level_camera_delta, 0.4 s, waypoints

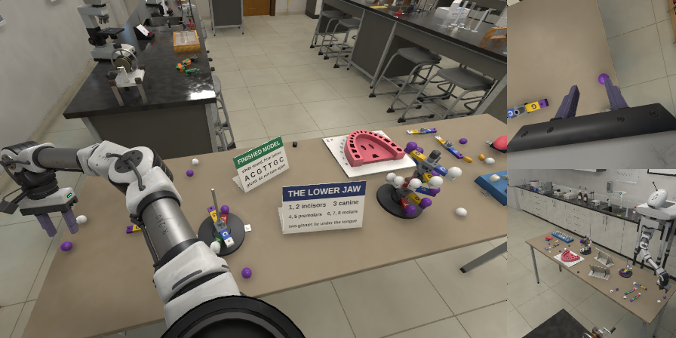R -542 575 316, 6 93 -37, -99 0 -15, 48. Base. Head -13 46. Camera 659, 0 72 70, 100 0 0

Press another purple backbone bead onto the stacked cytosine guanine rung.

R478519493503503500500 B500500500
